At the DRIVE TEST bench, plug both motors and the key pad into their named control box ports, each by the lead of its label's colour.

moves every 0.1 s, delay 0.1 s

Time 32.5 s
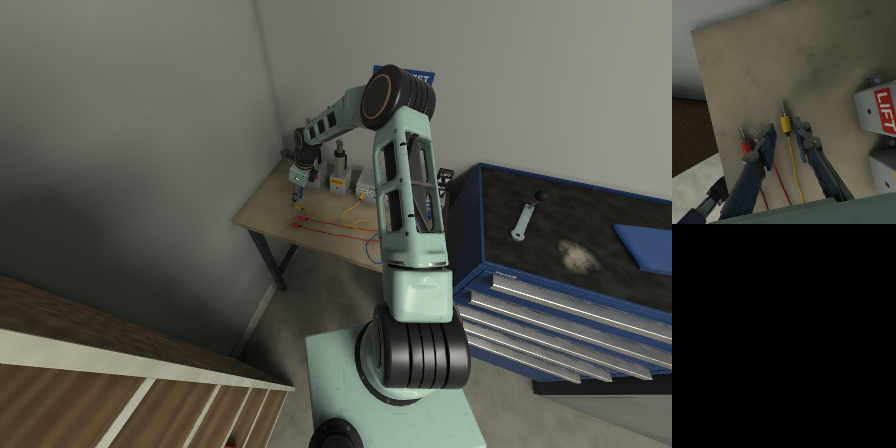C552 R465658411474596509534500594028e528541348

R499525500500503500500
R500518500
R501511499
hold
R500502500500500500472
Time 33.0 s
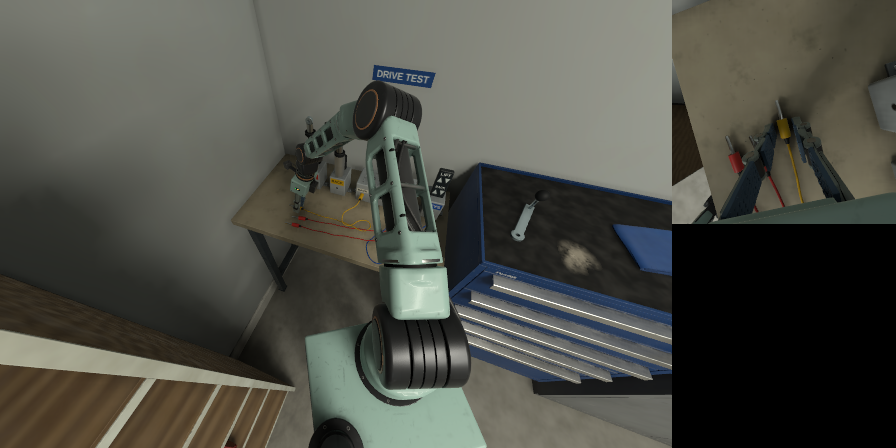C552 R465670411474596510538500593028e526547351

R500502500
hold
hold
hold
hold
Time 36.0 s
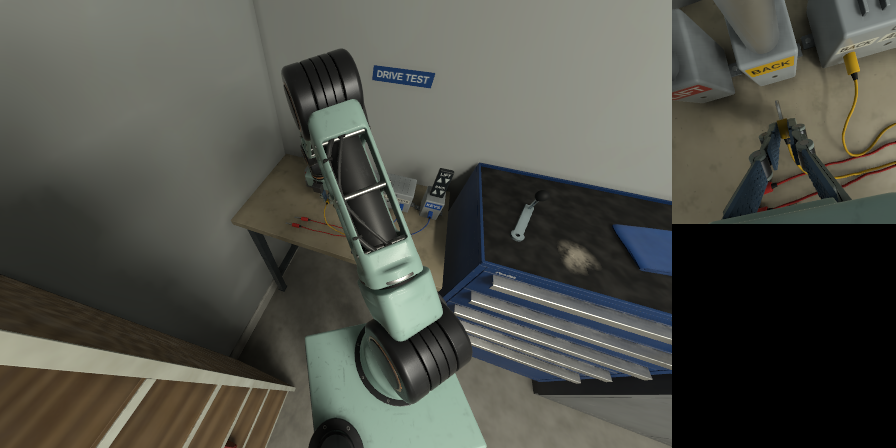C552 R496662414510596526594500465014e500532335

R507500513
R504500510
R503500508
R502500507
R502500506
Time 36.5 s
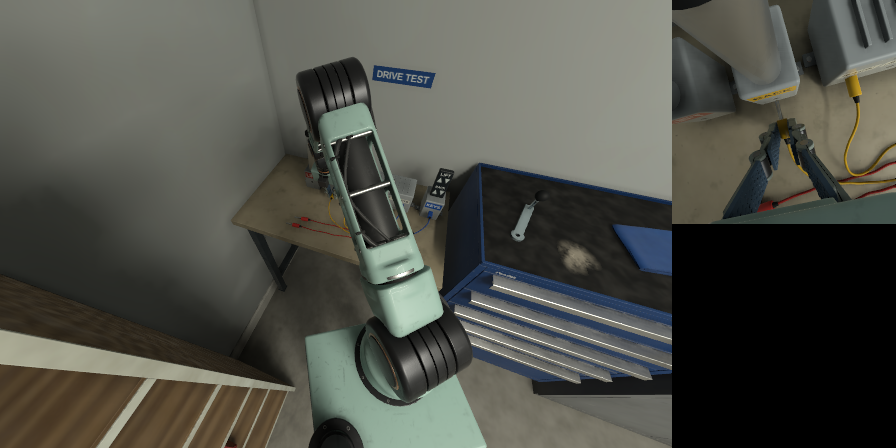C552 R500662421510596526594500465014e503535338

hold
hold
hold
hold
hold
R502500507
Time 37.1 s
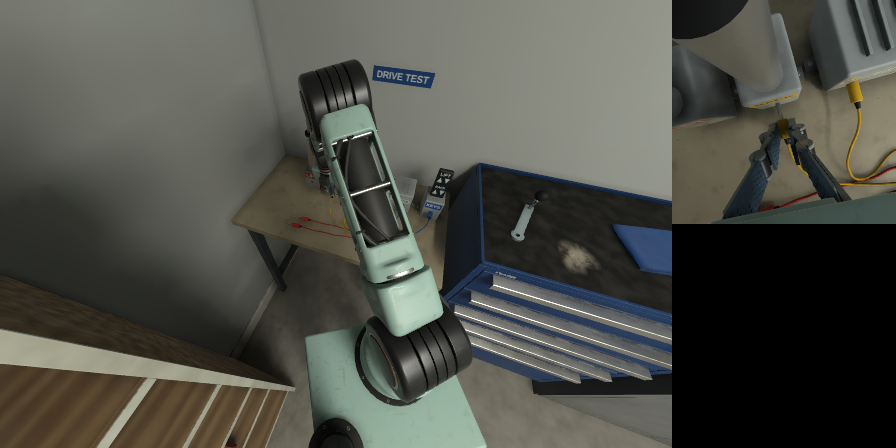C552 R500662422510596527594500465014e503536339

R505500514
R506501516
R506500518
R507500519
R507501521
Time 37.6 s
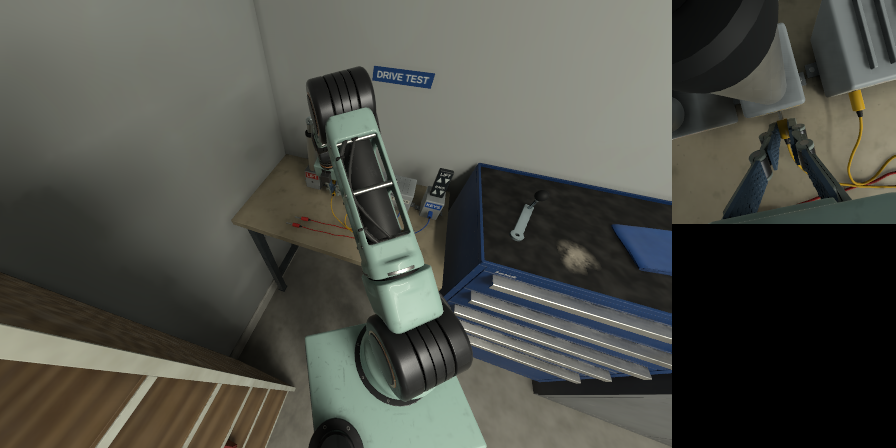C552 R502662426510597524594499465014e506539343

R508501523
R507500520
hold
hold
R503501511
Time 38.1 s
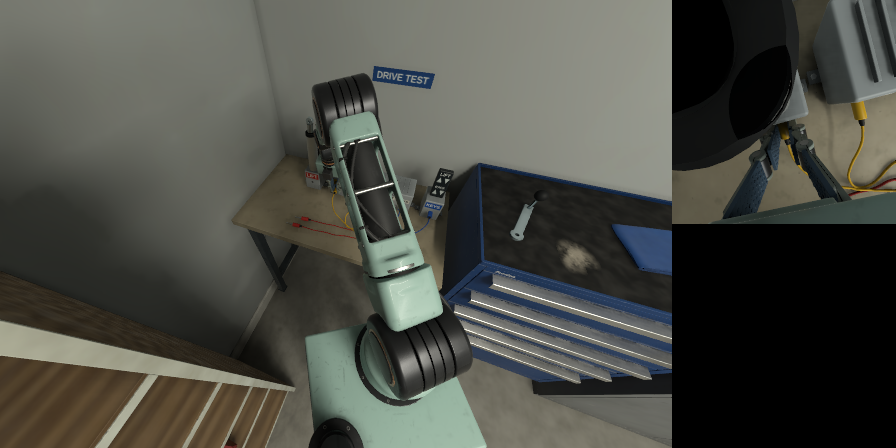C552 R503662429510597523594499465014e507541345

R501501506
R500500502
R499500499
R499500499
hold
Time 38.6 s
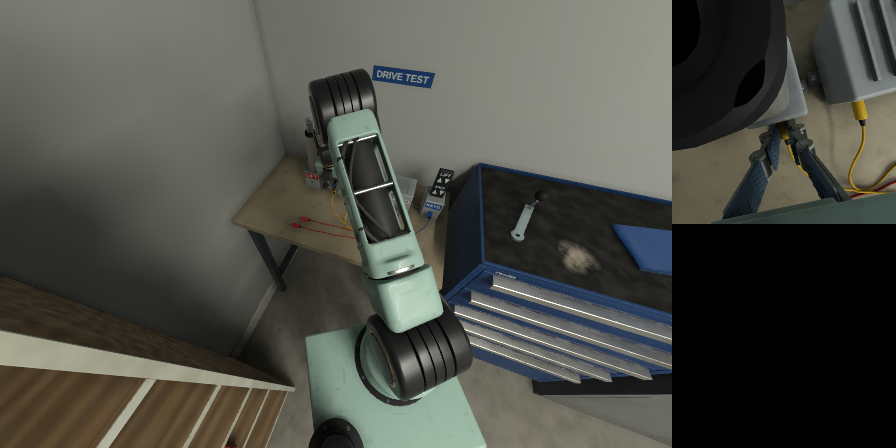C552 R503662428510596525594500465014e506539342

hold
R499500499500500500513
hold
hold
hold
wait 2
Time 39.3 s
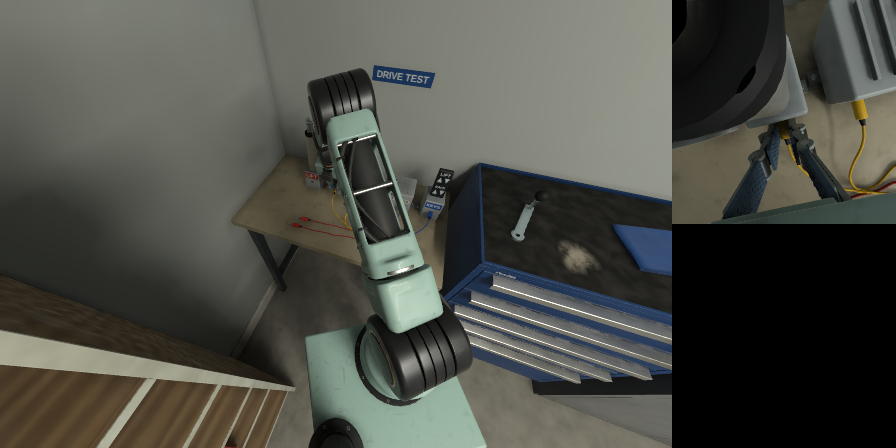C552 R502662428510596526594500465019e506539342

R501500500
hold
R499494498
R497483495
R491476488499495500500
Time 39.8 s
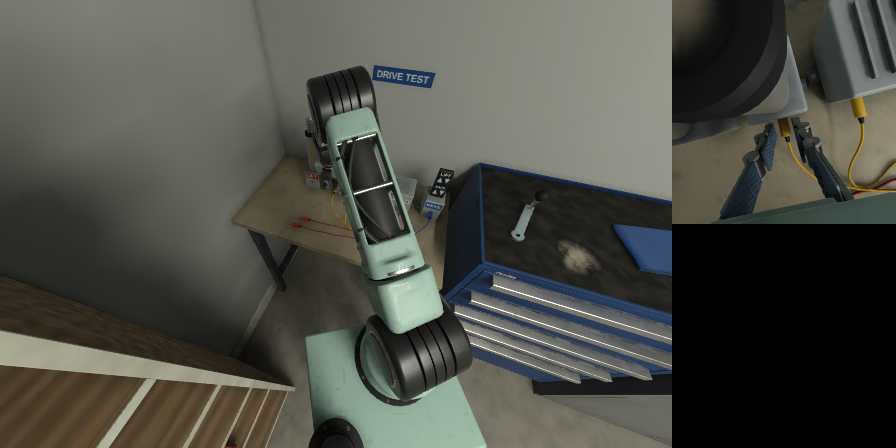C552 R502660427510596526594500465028e506538341

R482477480498485500500
R476485476497474501500
R474495475496467501500
R474501476495464500500
R473503476495462500500
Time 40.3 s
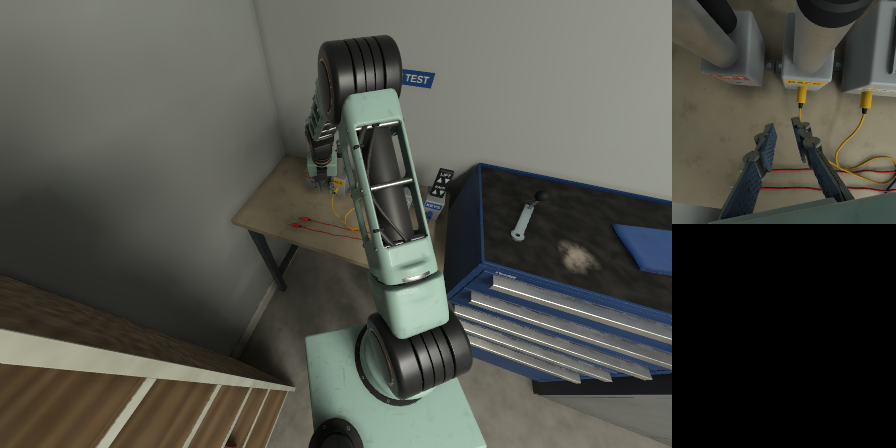C552 R491652416499597523600500506028e511528335

R474503476495462499500
R475503476496463499500
R474504476496463499500
R474504476496462498500
R475504477497464497500
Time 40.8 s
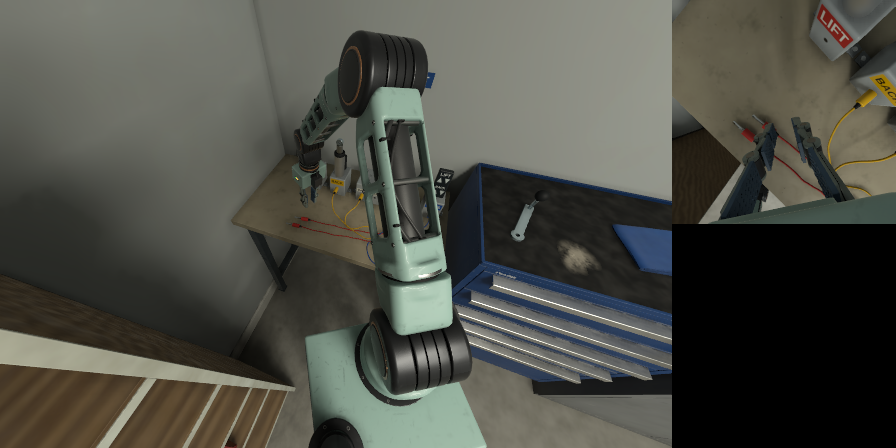C552 R476654402489599511571500571028e518527337

R474504476498464497500
R476503477498470498500
R479503479498481498500
R484503485499490499500
R492501493
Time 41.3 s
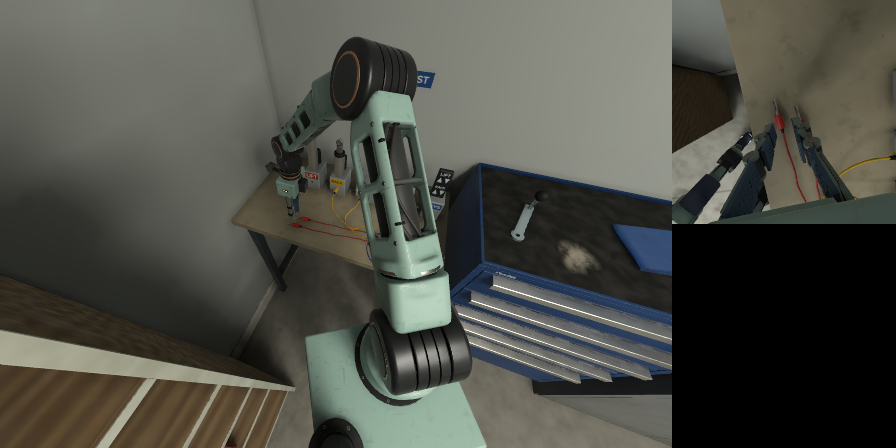C552 R463655390491600502525500597028e516530338

R499500499
hold
hold
R502510499500501500500
R505520498500502500500
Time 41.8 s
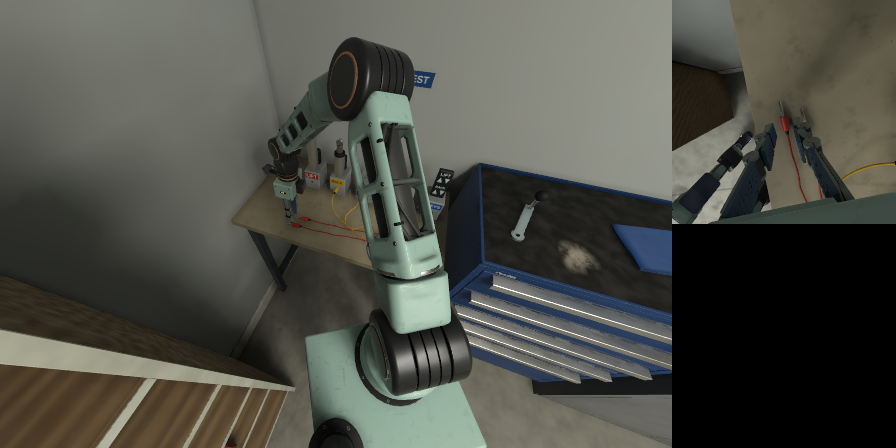C552 R463657389491600502524500597028e515530339

R505526498500503500500
R504527499500503500500
R502523499
R501516500
R500508501
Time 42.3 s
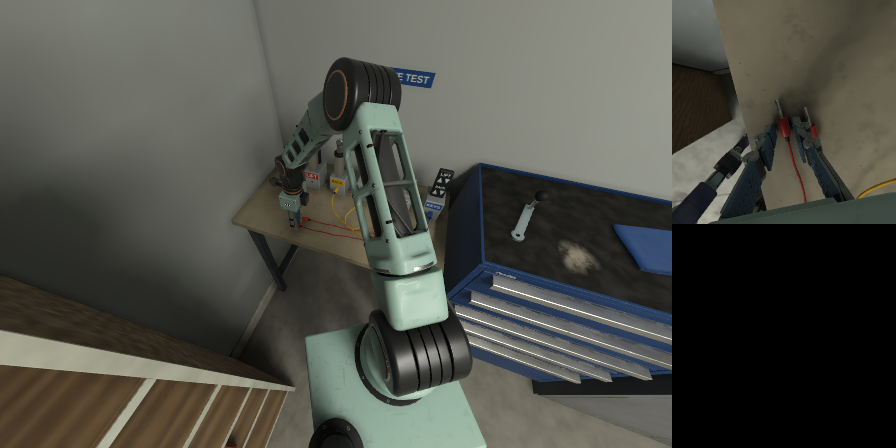C552 R464669388491600502528500596028e513536342

hold
hold
R500501500500500500472
hold
hold
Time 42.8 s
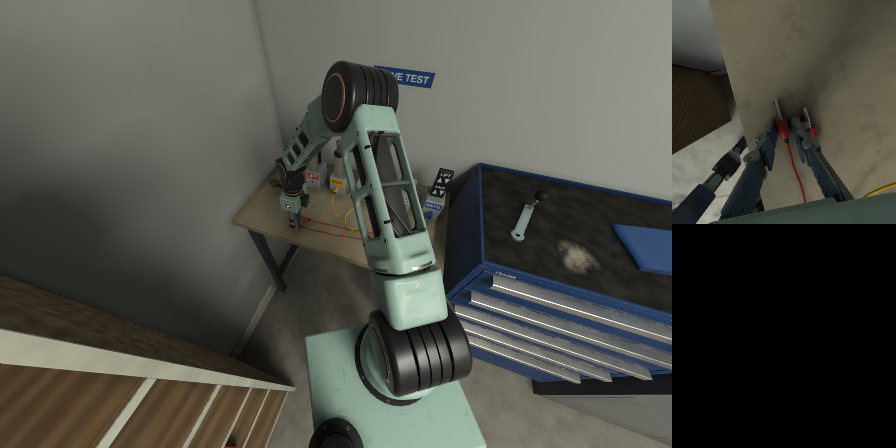C552 R465670389491600503528500596022e512537343

R499500499
hold
hold
hold
hold
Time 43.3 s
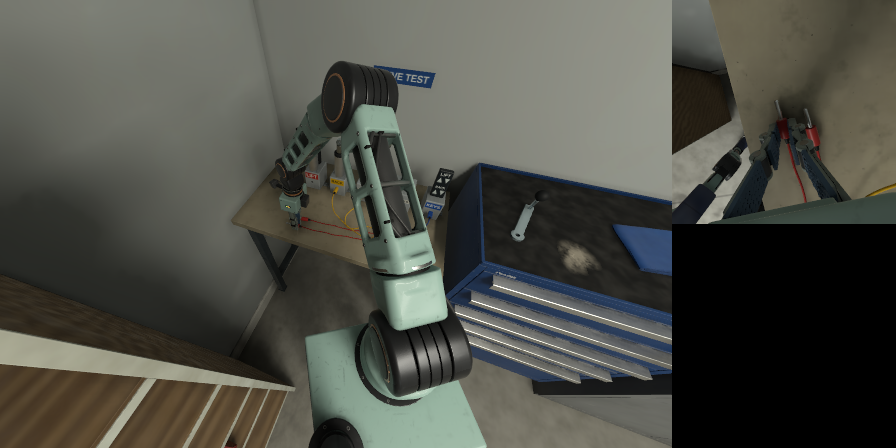C552 R464670388491600503528500596014e512537343

R501486500
R505472500500502500500
R518465500500511500500
R531467501500520500500e520473481
R542477500500527500500
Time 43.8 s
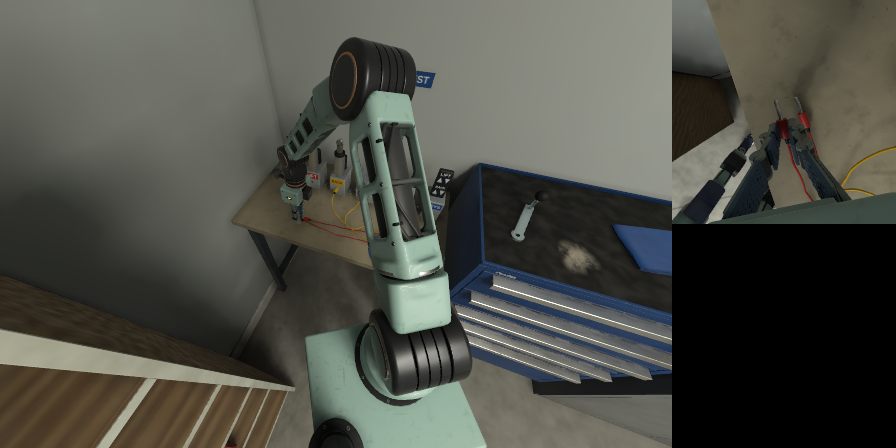C552 R470659389491599504538499592014e516529338

R550488499499532500500
R552497498499533500500
R553501498500533499500
R553502497500534499500
R553502496500534499500
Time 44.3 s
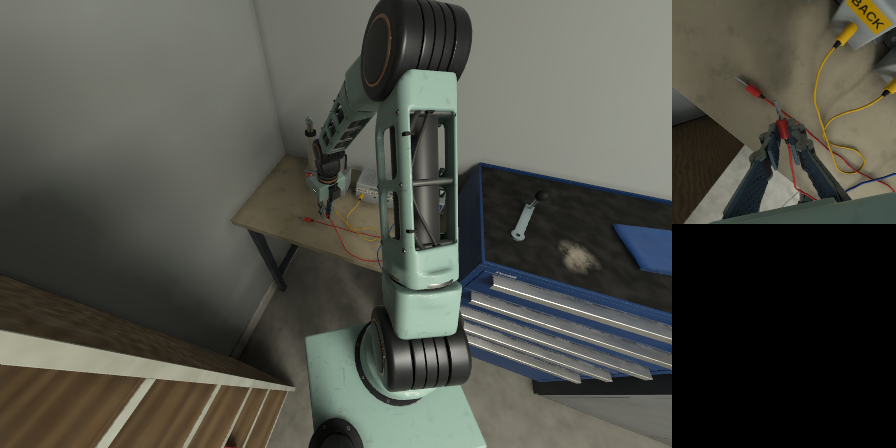C552 R497654388494599508584500554014e525519329

R554503496500534499500
R553503497500533499500
R553503498500533500500
R551505499500532500500
R551509504500528499500
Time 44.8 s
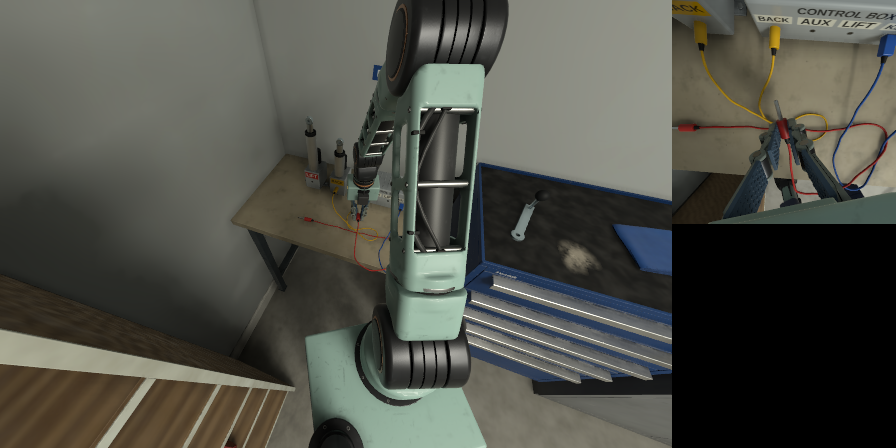C552 R527656386500599510600501492014e530516326

R547512508499522499500
R538513511500513499500
R526511510500504500500
R513506505500501500500
hold
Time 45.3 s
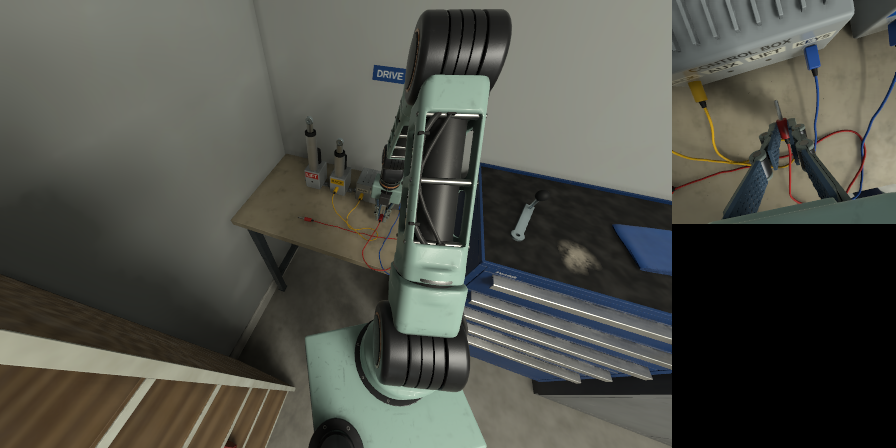C552 R548662391503600509594500465014e537521332

R499500500
hold
R501500502
R505500512
R510501523
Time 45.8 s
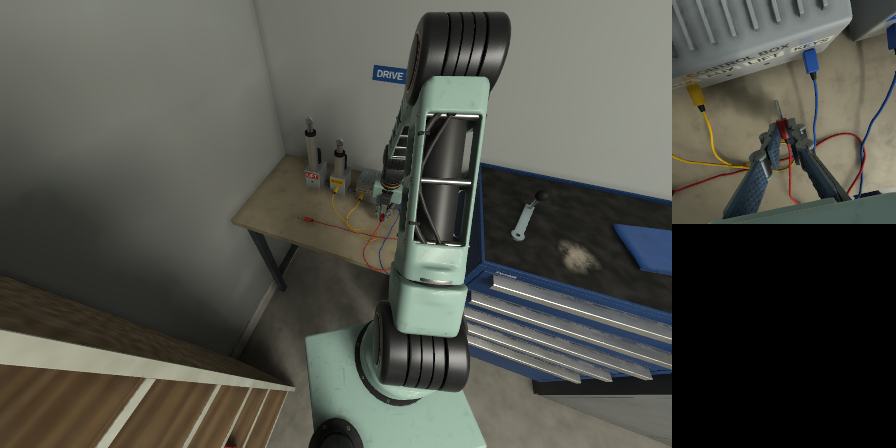C552 R548662392503600509594500465014e538522333

R511501525
R508501520
R505500513501500499500
R503500509
R502500507
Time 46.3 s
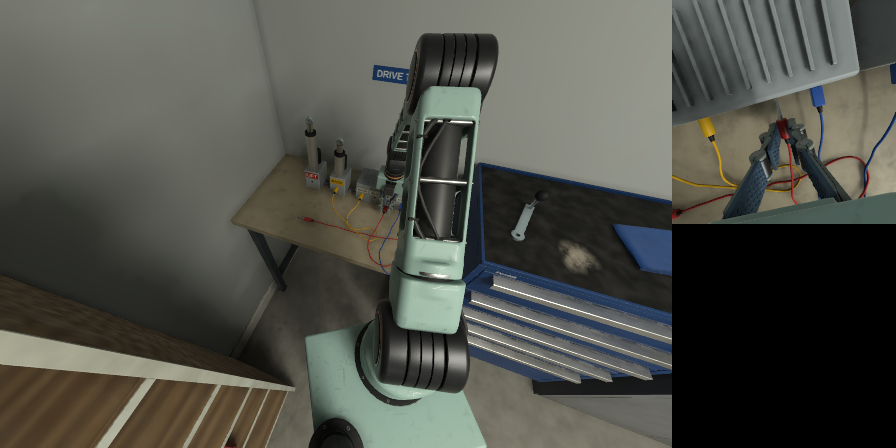C552 R552662403504600509594500465014e540527338

R502500505
R502500504
hold
R500500501
hold
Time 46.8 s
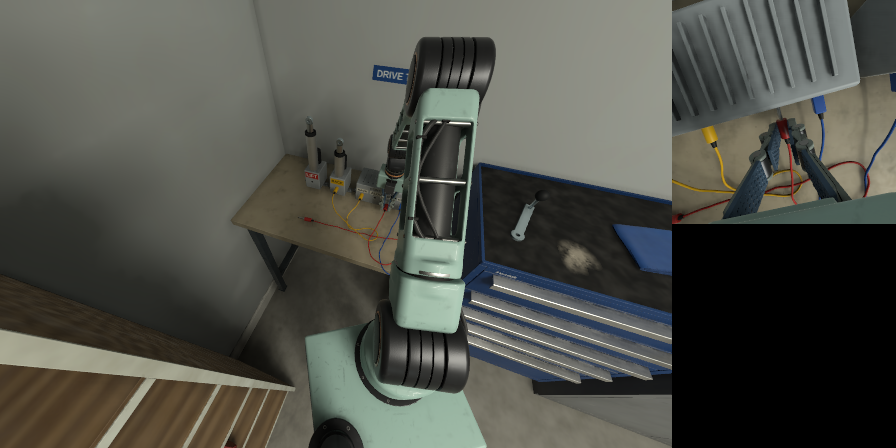C552 R553662404504600509594500465014e540528338

R500500501
R502500506
R504500512
R506500516500499501500
R506501517
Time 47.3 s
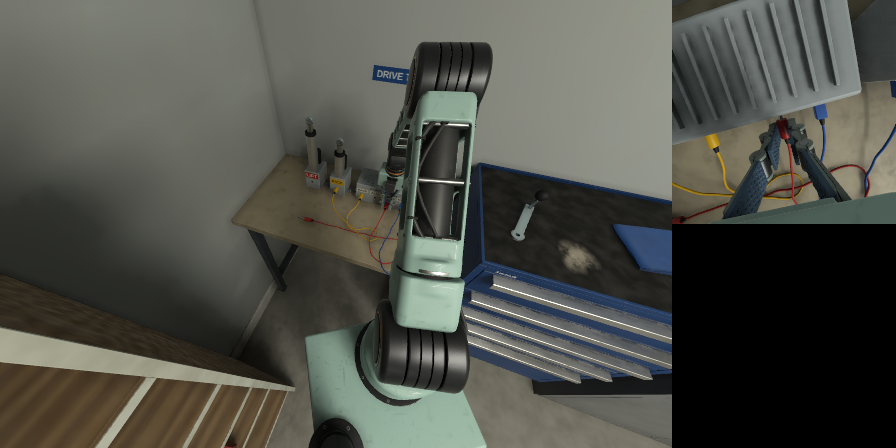C552 R554662407504600508594500465014e541530340

R506501518
R506501519
R505501515
R506501518
R506501518
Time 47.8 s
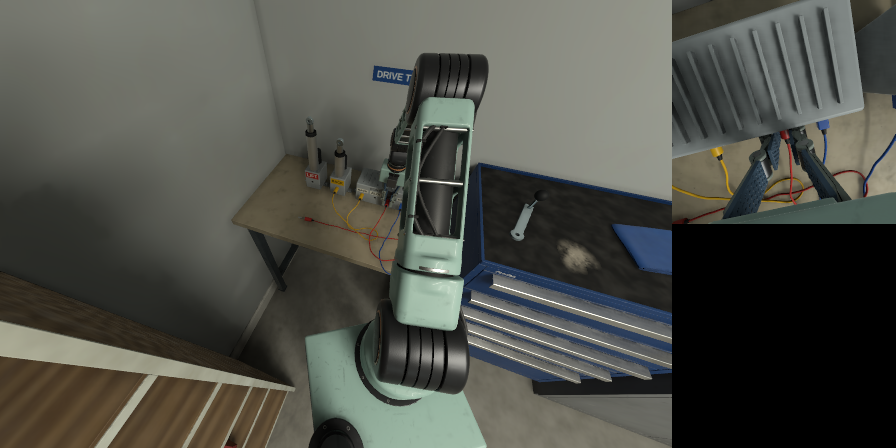C552 R556662411502600505594500465014e543534343

R505501517
R503501512
R501501506
R500501502
R499500499
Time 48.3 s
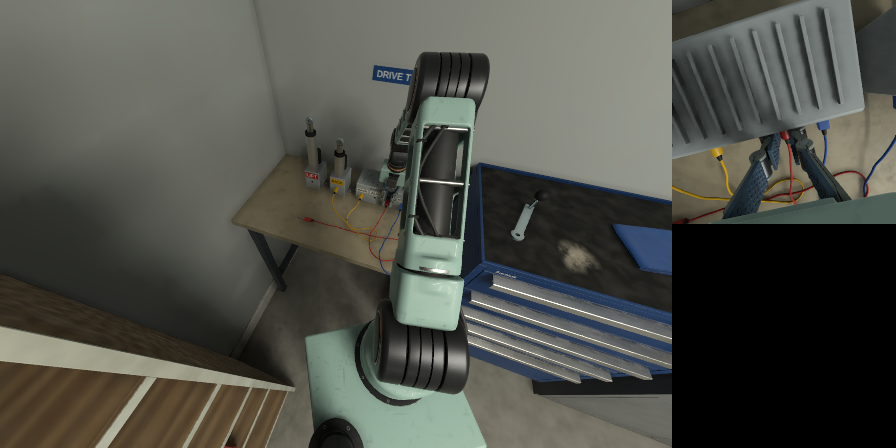C552 R555662410502600507594500465014e542533342

R499500499
hold
hold
R499500499501501499514
hold
R499500499501500500500
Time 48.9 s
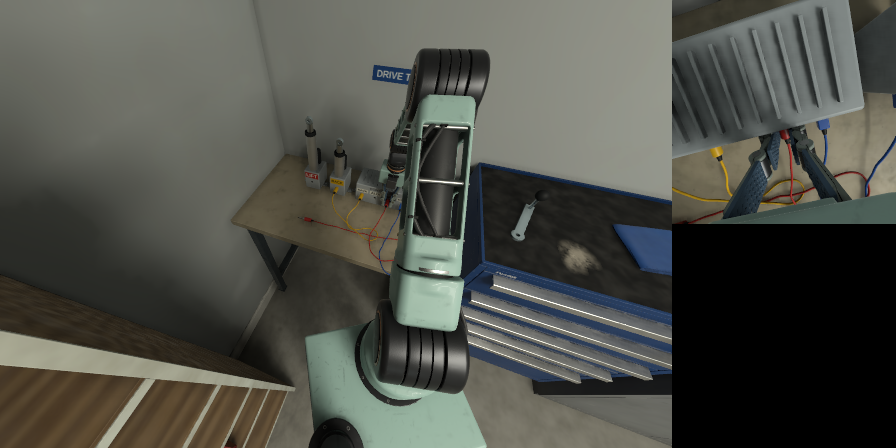C552 R555662409503600508594500465018e542532341

hold
R499495498
R497484495
R488477490500496500500
R476476483501490500500
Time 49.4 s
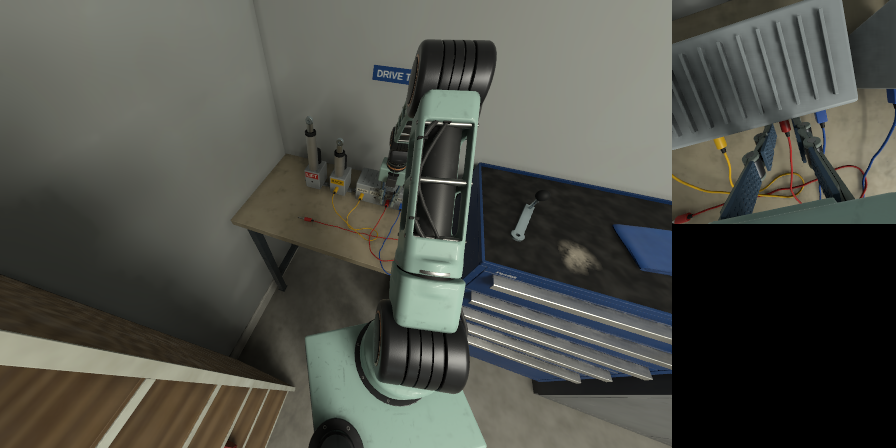C552 R553656407503600509594500467028e540527337

R464483480502482499500
R457492481503473499500
R455500486503467500500
R454503490503466501500
R453503494503466501500
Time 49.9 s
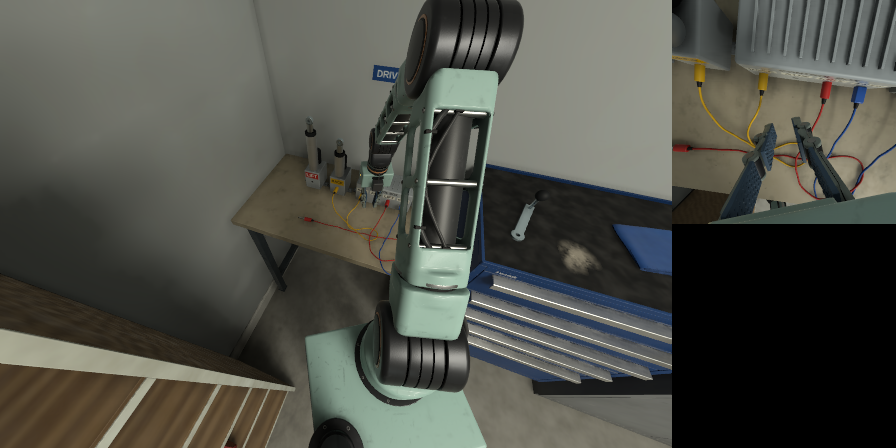C552 R530652398498599515598500518028e536518328

R452503496503466502500
R452504497503465503500
R453504498503466503500
R452503499502466503500
R452503498502466503500
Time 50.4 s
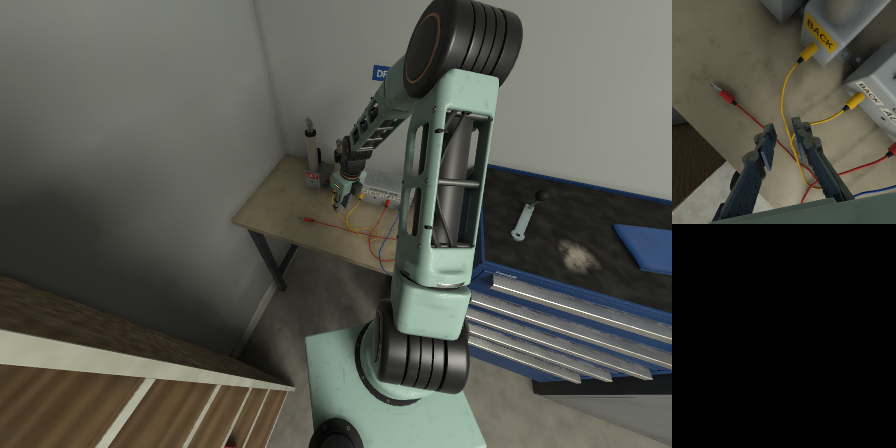C552 R505654397485598516571500570028e537519330

R453504498502468504500
R454504498501470504500
R459503498501477503500
R466502498501487502500
R478501498500494501500
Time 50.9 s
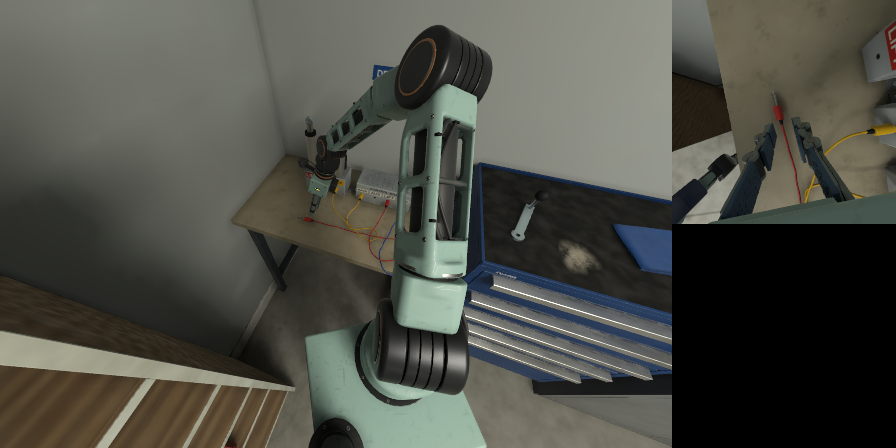C552 R479655395474596507525500597028e537529339

R491501500
hold
hold
hold
R500509500500501501500
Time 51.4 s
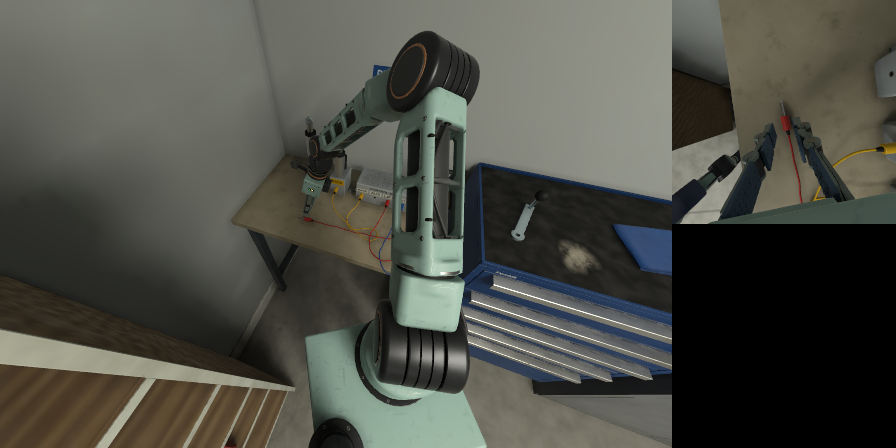C552 R477656395474596506523500597028e536529340

R499519500500502501500
R499526500500503500500
R499526500
R500521500501501500500
R500515501501501500500
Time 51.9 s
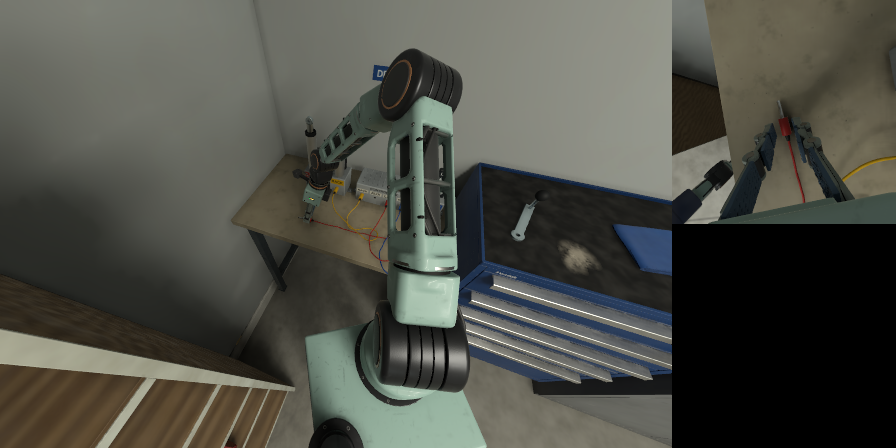C552 R477668395473596507527500596028e534536344

R500508500
hold
hold
R500501500500500500490
R500501500500500500490
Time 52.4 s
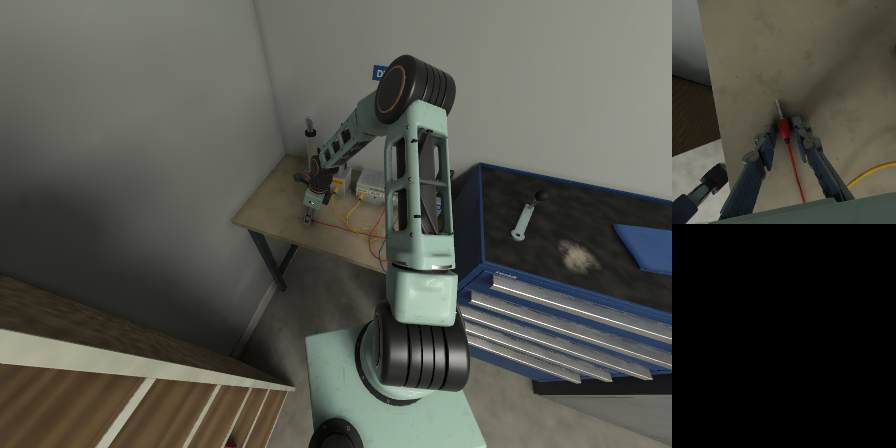C552 R477669396473596508527499596028e533537345

R500501500499500500490
R500501500499500500480
R500500500500500500500
hold
hold
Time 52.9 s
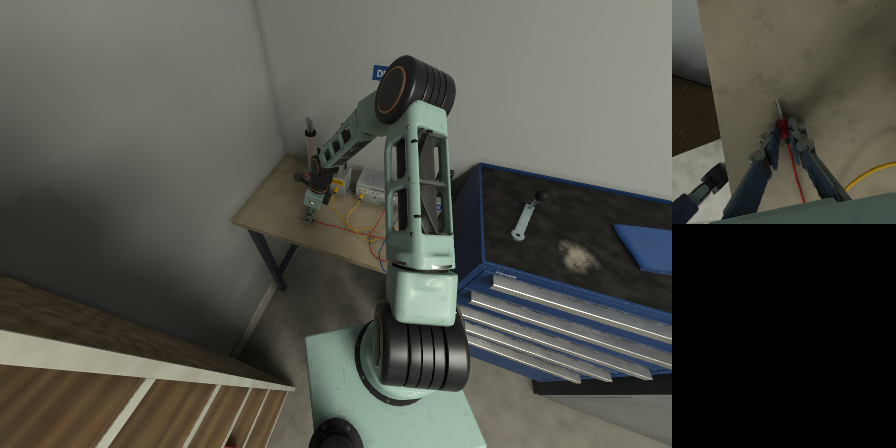C552 R477670395473596508527500596015e533537345

hold
hold
hold
R499488501
R498477503500504500500
R496475505500516500500
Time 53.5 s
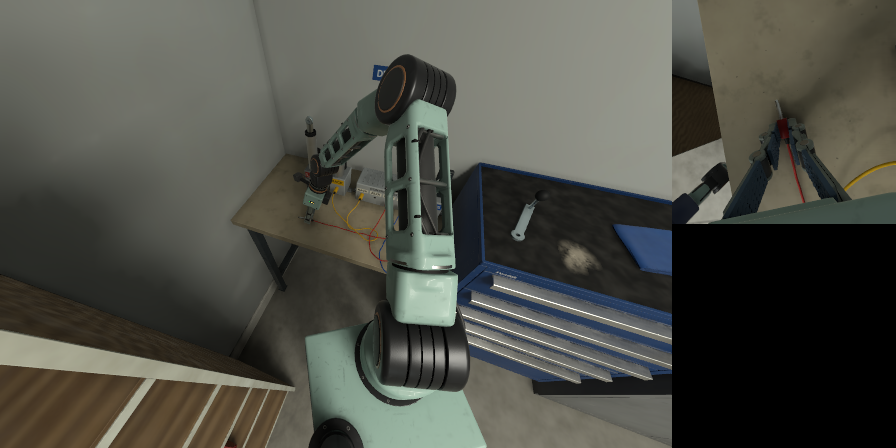C552 R477668395473596508527500596014e534536344

R493481507500528500500
R491486510500534499500
R490489512500536499500
R489493513501536499500
R488496513501535499500
